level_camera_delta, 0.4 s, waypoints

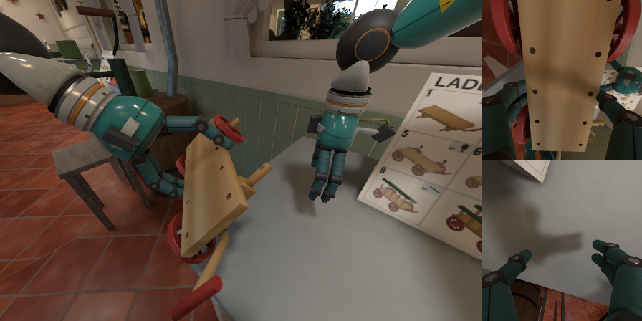R 169 234 268, 0 100 0, -29 0 -96, 94, tips 0 -56 146, 12 55 147, -12 55 147. L -68 171 220, 68 71 18, 68 -71 18, 98, tips 0 59 146, 12 -56 147, -12 -56 147. Base. Head -3 36. Camera 1050, 0 58 81, 100 0 0

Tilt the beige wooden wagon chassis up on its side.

R500500500500500500501t500500500i500500500m500501500 L500499500500500500485t500474500i500521500m500521500 B489495474 E500500
